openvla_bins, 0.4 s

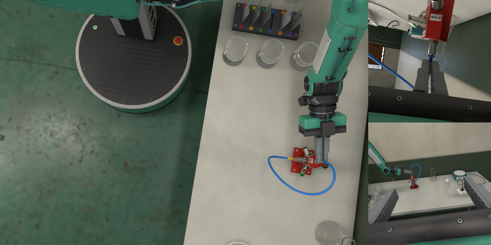R -385 86 708, 97 25 5, -24 95 -19, 110. L 376 96 995, 9 96 28, 99 -10 2, 5. Camera 1169, 0 -10 -99

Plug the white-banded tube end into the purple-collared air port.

129 129 128 128 128 128 255 128 128 125 127 129 128 45
